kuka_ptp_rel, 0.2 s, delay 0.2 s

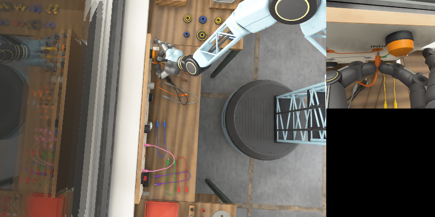R joints 33 64 22 104 27 -30 38, 819 -221 175, 60 -21 -77, -17 -98 14, 3, tips 0 -21 159, 30 94 177, 0 6 162, -30 93 177. Torso joints 802. Base. Camera 793 118 1467, 0 -9 -100, -100 -3 1

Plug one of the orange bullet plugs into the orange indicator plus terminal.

PTP_REL {A1 1.87, A2 1.01, A3 1.75, A4 0.53, A5 -3.94, A6 -2.54, A7 1.13}
GRIP(0.0)
SET_thumb({thumb_x 0.0, thumb_y 1.0, thumb_z -0.5})
SET_middle({middle_x 0.0, middle_y -1.5, middle_z -1.0})
